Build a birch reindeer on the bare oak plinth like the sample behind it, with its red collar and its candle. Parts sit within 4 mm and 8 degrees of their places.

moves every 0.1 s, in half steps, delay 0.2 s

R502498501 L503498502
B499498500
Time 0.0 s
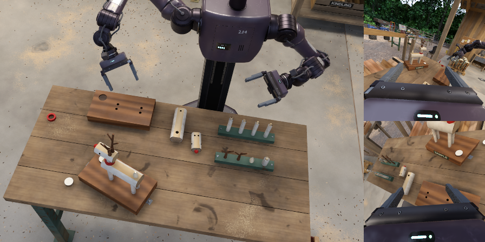C557 R453825506541573446409531473110e458763614 L583798480407507463462481591110e681834560

B495492499
B490483497
L494498508 B485474496
B480466495
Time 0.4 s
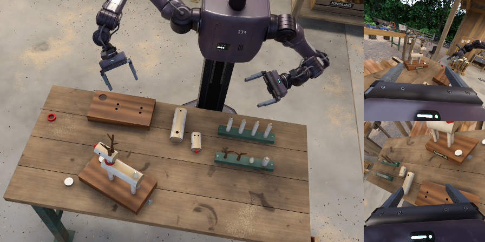C557 R451825507541574446409531473110e457763615 L582798481407507463463481591110e679834560

B476460494
B473454493
B470450492
B468446492
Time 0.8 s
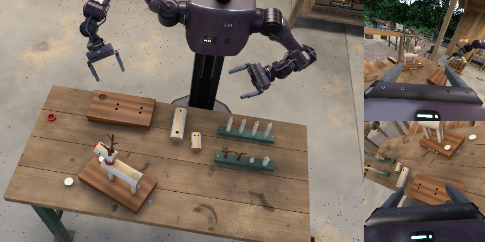C557 R434825520540573445408531475110e444763626 L564798492407507465464481592110e665834568

B466444492
B466443491
B466443491
B467443491
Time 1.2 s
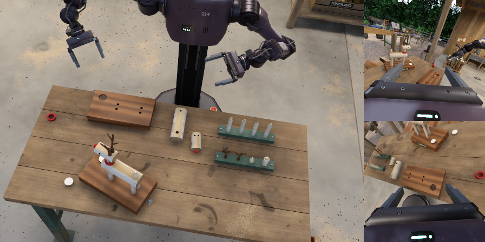C557 R409825539539573444408531477110e423763644 L539798508406507467466481592110e642834581

L503500500 B468446492
B470450492
B473455493
B477461494
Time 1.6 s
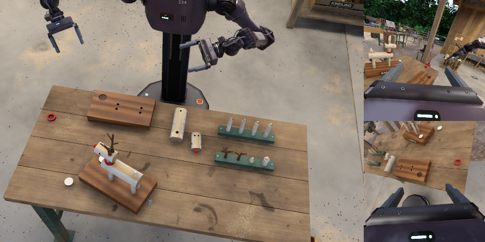C557 R384825560538573443407532480110e400763665 L512798525405507470469481593110e618834595

B481468495
R506498499 B485475496
B489482498
B494491499
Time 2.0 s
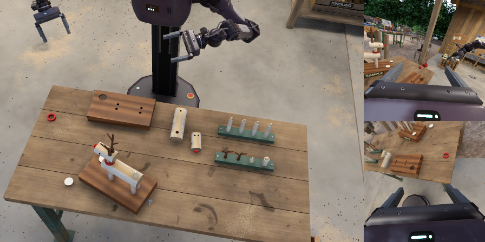C557 R368825574536573442407532481110e385763680 L496798537404507471470481594110e601834606

hold
hold
hold
hold
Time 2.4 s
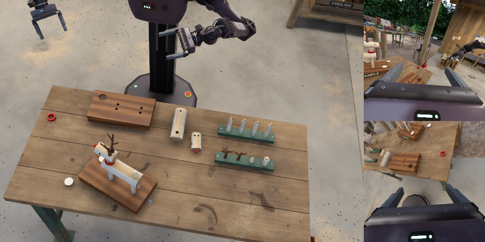C557 R365825577536573442407532482110e381763684 L493798539404507472471481594110e597834610

hold
hold
hold
hold
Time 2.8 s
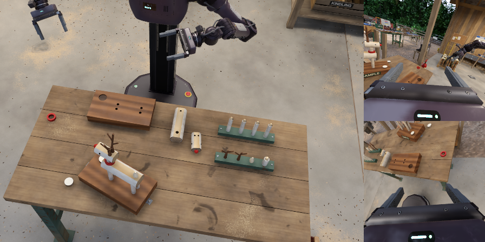C557 R365825577536573442407532482110e381763684 L493798539404507472471481594110e597834609

hold
L514508488500496497460
L527518475499490494460
L540528458500482493460
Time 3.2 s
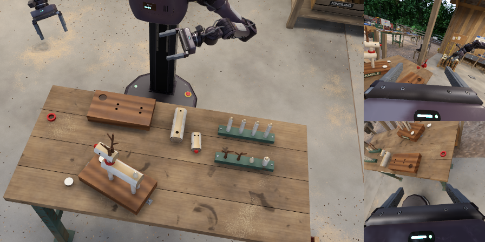C557 R365825577536573442407531482110e381763684 L493798539404507471471481594110e597834609

L554536443500476490500
L564546436501474488460
L571550434501472486460
L573550435501470486500
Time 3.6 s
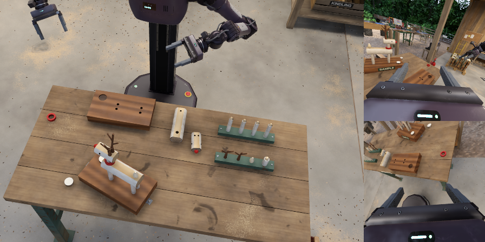C557 R365825577536573442407532482110e381763684 L503805528410514458456484588076e598833613

L573550438504468485500
L575550442505468486500
L574550446505468486500
L575550452505468486500
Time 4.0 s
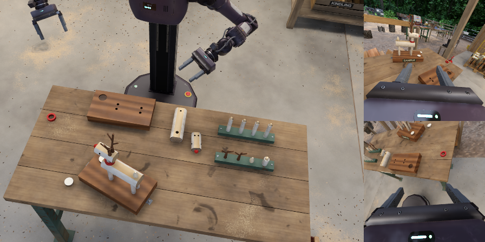C557 R365825577536573442407531482110e381763684 L519817514424524439436488576056e599832617

L575550455507468488500
L576550460509468489500
L577552466509468489500
L579552470509468489500
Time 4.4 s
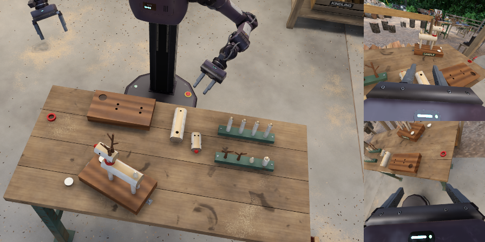C557 R365825577536573442407531482110e381763684 L535828503443534425419491557043e599832620

L580552475510468487500e493508510
L579550483511466489500
L580552488512466491500
L580556494512468491500
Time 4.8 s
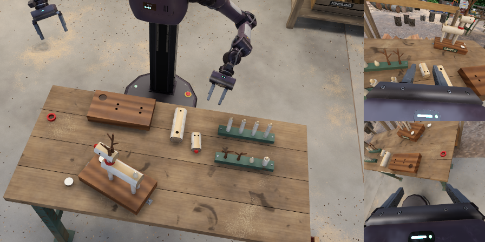C557 R365825577536573442407531482110e381763684 L553840496466544417407495535043e598833623

L577560499510468493500
L559564502509474495500
L540566503506484495500
L522552501502492497500
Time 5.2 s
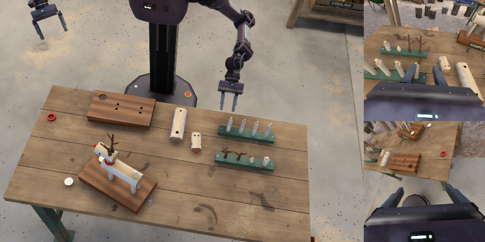C557 R365825577536573442407531482110e381763684 L569853495490553416401499511043e596834626

L509534502500496500500
L503516502
hold
hold
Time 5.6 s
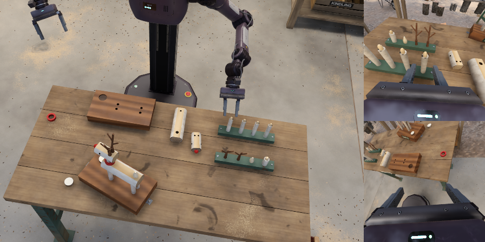C557 R365825577536573442407531482110e381763684 L574863495495554416400500506043e594835628

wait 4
L502496501
hold
hold
hold
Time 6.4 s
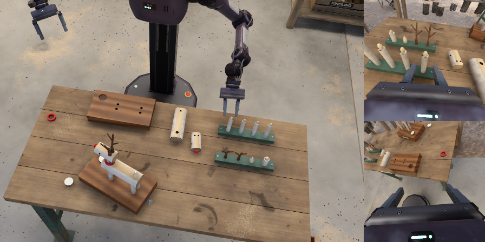C557 R365825577536573442407531482110e381763684 L574863495495554416400500506043e594835628

L500508493
L500518480e493510480
L500524470e492514471
L498524466
L498520473
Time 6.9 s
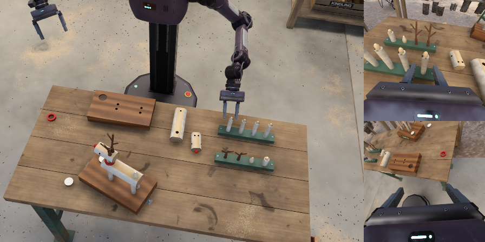C557 R365825577536573442407531482110e381763684 L574866492495554416400500506043e594836626

L501512483
L500506493
L501500498500500500500
hold
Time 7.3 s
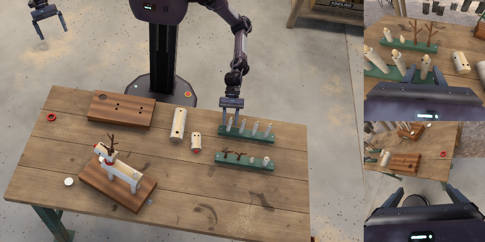C557 R365825577536573442407531482110e381763684 L573870486495554416400500506043e593838620

L500500503500500500466
hold
hold
hold
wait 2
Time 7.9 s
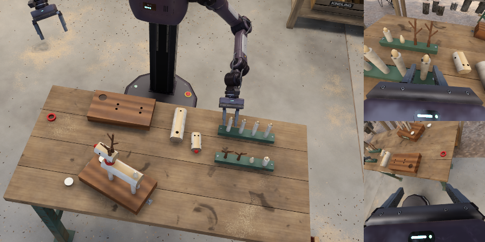C557 R365825577536573442407531482110e381763684 L573870486495555416400500506036e593838620

hold
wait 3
L502480501
L499462502
L495444504
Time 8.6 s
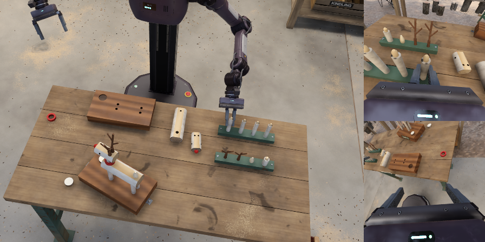C557 R365825577536573442407531482110e381763684 L573870487495555416400500506017e593838620

L485436506500502500500e505494486
L459448511500506500500e500500487
L431468515500510500500e496504489
L411484520500512500500e492508491
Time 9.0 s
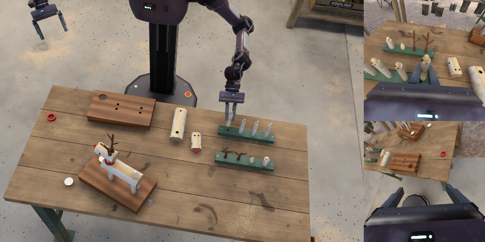C557 R365825577536573442407531482110e381763684 L570858487494554416400500507017e595836619

L400492524500514500500e489510491
L396494526499516502500e486514489
L396496526499516502500e483516487
L396496526500514500500e481516483
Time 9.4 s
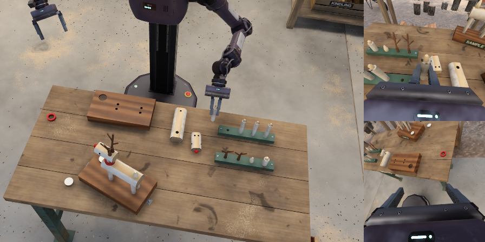C557 R365825577536573442407531482110e381763684 L550855491487555417401501516017e593838617

L396494526500514500500e479516479
L395496525499516502500e475518476
L398496525499516502500e472518474
L398494525500514500500e469518471
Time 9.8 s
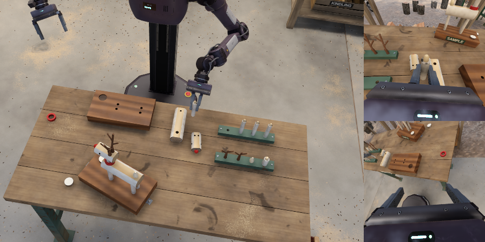C557 R365825577536573442407531482110e381763684 L527854496477555419404500527017e589842613

L399494526500514500500e467518467
L398496528502514501500e466518466
L398496528502514501500e464516462
L398496525499516502500e463512459
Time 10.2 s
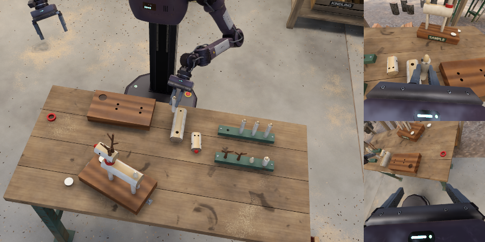C557 R365825577536573442407531482110e381763684 L503853501469555422407500538017e583846606

L399496526499516502500e460510457
L399496526500514500500e455508453
L398494528500514500500e451506452
L398494528499514502500e447506454
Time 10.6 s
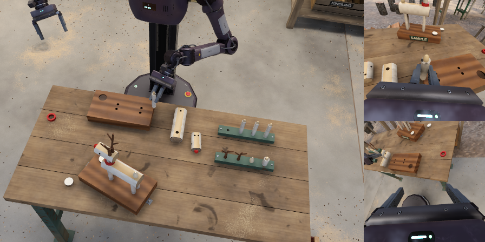C557 R365825577536573442407531482110e381763684 L480852506460555427412500548017e575848597

L399494526499516502500
L399496523500516500500
L403500518500514500500
L418512502500510500500e438498472
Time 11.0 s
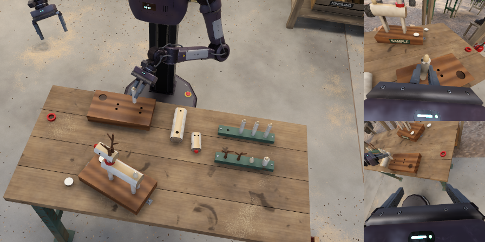C557 R365825577536573442407531482110e381763684 L457851511452554431418500557017e563850587

L435520486502506501500e445500483
R503498502 L458520483e461498488
L479516484499502502500e478498493
L495508491
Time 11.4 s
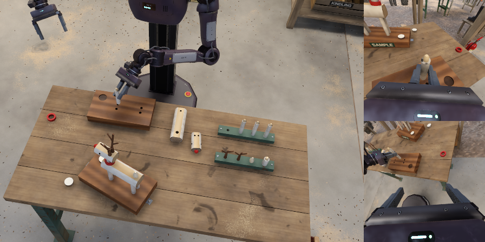C557 R365825577536573442407532482110e381763684 L439855510448555435422500562017e550849580

hold
hold
hold
L502498501
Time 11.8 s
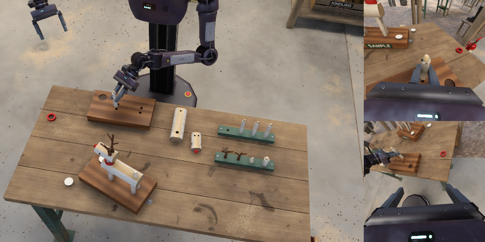C557 R365825577536573442407531482110e381763684 L438856509447554435422500563017e548849579

hold
L502504501
L503516502
L503524502
L503526502
L503522502
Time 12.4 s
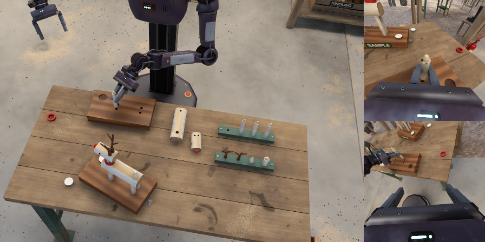C557 R365825577536573442407532482110e381763684 L437858508447554435422500563017e548849579

L502520504
L502516501
hold
hold
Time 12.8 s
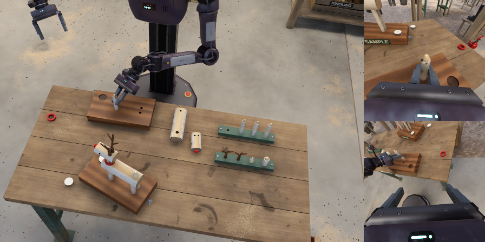C557 R365825577536573442407531482110e381763684 L438864509447554435422500563017e549849579

hold
L503502502501498498518
hold
L503502502500500500500
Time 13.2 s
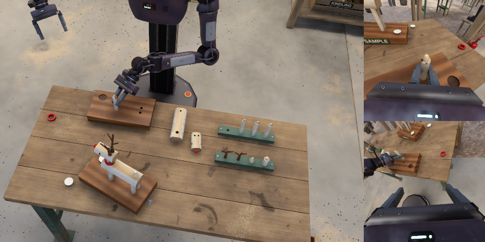C557 R365825577536573442407531482110e381763684 L437864509447554435422500563017e549849579

hold
hold
hold
hold
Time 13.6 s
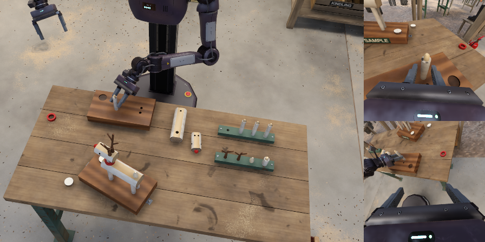C557 R365825577536573442407532482110e381763684 L438865509447554434422500562035e550849579

hold
hold
L502498501
L507492508
L515484517
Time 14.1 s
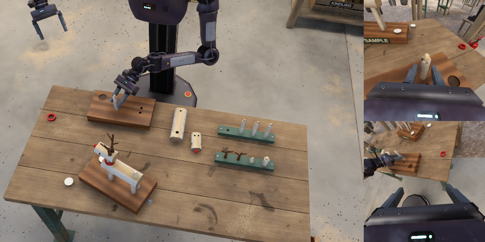C557 R365825577536573442407532482110e381763684 L438865509447554435422500562035e549849579

L529476528500500500508
L544466534500498500500e535504517
L563468523500494500500e543502520
L578480500501490498500e550498521
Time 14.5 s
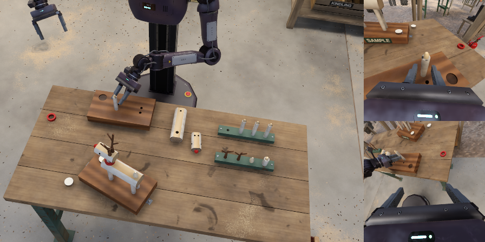C557 R365825577536573442407532482110e381763684 L441862512447554435422500563035e553849580

L590490475501486498500e551496522
L595498465500484500500e550496526
L600500466500484500500e550494531
L601498467500482500500e547492531
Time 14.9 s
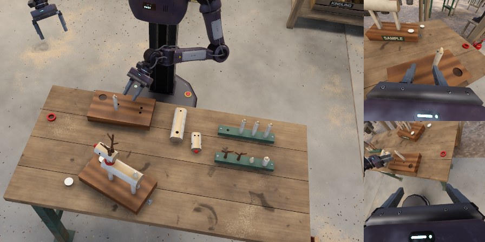C557 R365825577536573442407532482110e381763684 L457857513453555431418500557043e564849585

L603498468501482498500
L603500471501482498500
L604500474500482500500e540488536
L604500476500484500500
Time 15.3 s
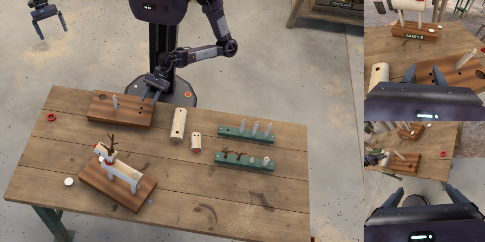C557 R365825577536573442407532482110e381763684 L479857505462556426411500546043e575847593

L606500480501484498500
L606498483501482498500e535486537
L607498486500482500500e531486539
L605500488502482501500e532482537
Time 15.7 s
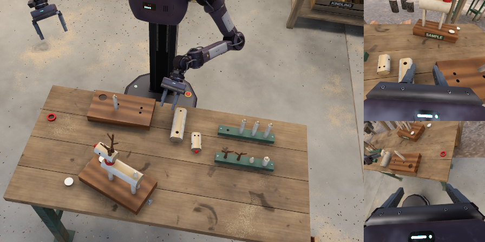C557 R365825577536573442407532482110e381763684 L502857500472556422406500534043e584844601

L606500490503482500500e530480536
L608500495501482498500e530476536
L608500497500482500500e529476538
L607498499500484500500e525478537
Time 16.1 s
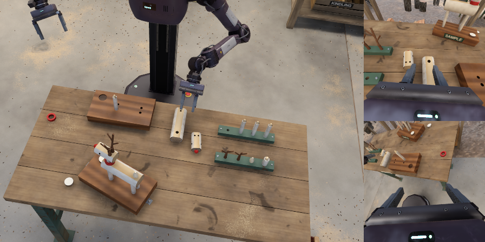C557 R365825577536573442407532482110e381763684 L522857497481557420403500523043e591840610

L607498502501484498500e519478537
L608500505501482498500e516480538
L605500508502482501500e512482540
L605500510502484501500e508486539
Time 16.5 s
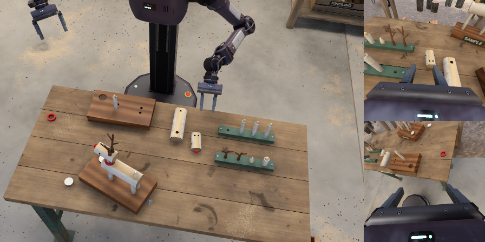C557 R365825577536573442407532482110e381763684 L548857497493558419400500509043e596834619

L604500512501484498500e503488535
L601502510501484498500e501492531
L590510498500486500500
L566522480500490500500
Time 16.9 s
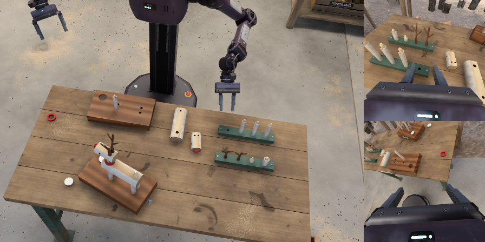C557 R365825577536573442407531482110e381763684 L572858499503559419400500496043e598831627

L540524470500494500500
L521520473
L507514485
L501504496
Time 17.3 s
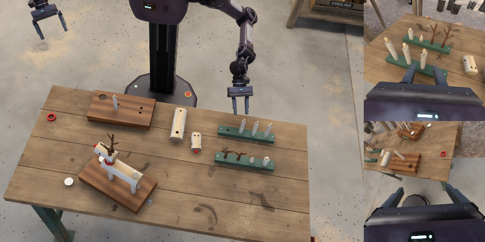C557 R365825577536573442407531482110e380763684 L587862496509559420401500488043e599830627

hold
hold
hold
hold
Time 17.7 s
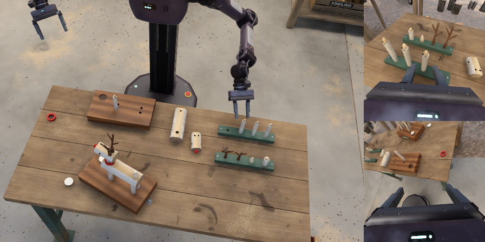C557 R365825577536573442407531482110e381763684 L587863494509559420401500488043e599830625

L501506488
L503516477
L504522468
L504524465
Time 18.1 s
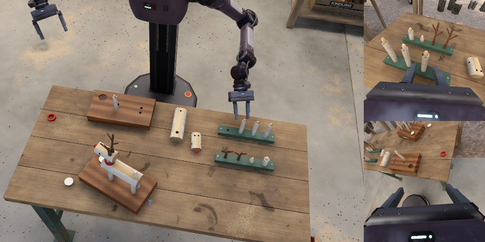C557 R365825577536573442407531482110e381763684 L588865492510559420401500488043e599831624

L505520471
L502514481
L500504493
L500500500
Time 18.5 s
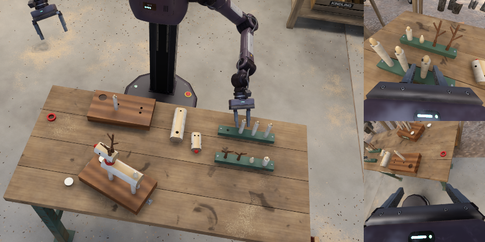C557 R365825577536573442407531482110e381763684 L588870485509559420401500488043e599832617

L502498501
L502498501500500500466
hold
hold
hold
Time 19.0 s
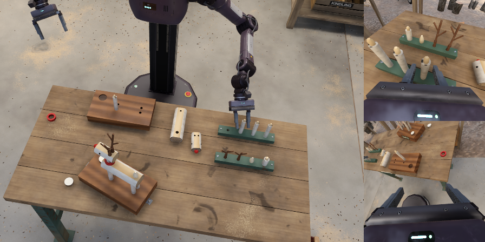C557 R365825577536573442407531482110e381763684 L588870484510559420401500488043e599832616

hold
hold
hold
hold
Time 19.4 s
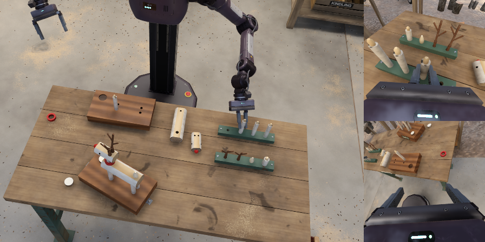C557 R365825577536573442407531482110e381763684 L588870484510559420401500488017e599832616

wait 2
L500480503
L499460502e502498497
L493444502e502498491
L479434501500502500500e504496485
L452450501500506500500e500500480
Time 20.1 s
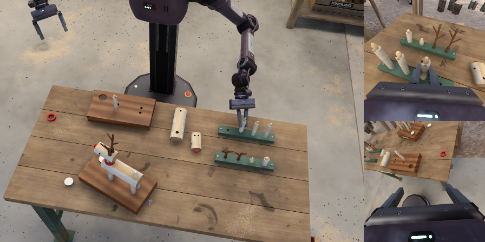C557 R365825577536573442407531482110e381763684 L588866484510559420401500488017e599831616

L423472501500510500500e494506478
L404488504500512500500e489512479
L394494507500512500500e485514476
L390496509500514500500e482516474
